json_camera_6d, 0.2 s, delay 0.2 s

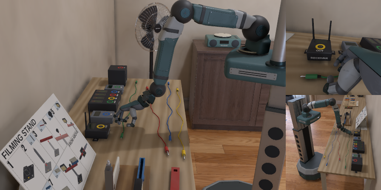R -92 146 1430, -26 96 -12, -88 -19 44, 18, tips 17 23 106, 17 70 108, 6 43 74. Base. Camera 698, 1 -93 -38
{"arm": {"position": [-0.092, 0.146, 1.430], "rotation": [-0.398, -0.215, -0.892, -0.880, -0.186, 0.437], "gripper": 0.018, "thumb": [0.017, 0.023, 0.106], "index": [0.017, 0.070, 0.108], "middle": [0.006, 0.043, 0.074]}, "base": [0.000, 0.000, 0.000]}

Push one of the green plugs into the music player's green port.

{"arm": {"position": [-0.098, 0.177, 1.398], "rotation": [-0.347, -0.204, -0.916, -0.910, -0.162, 0.381], "gripper": 0.018, "thumb": [0.016, 0.023, 0.106], "index": [0.017, 0.070, 0.108], "middle": [0.006, 0.043, 0.075]}, "base": [0.000, 0.000, 0.000]}
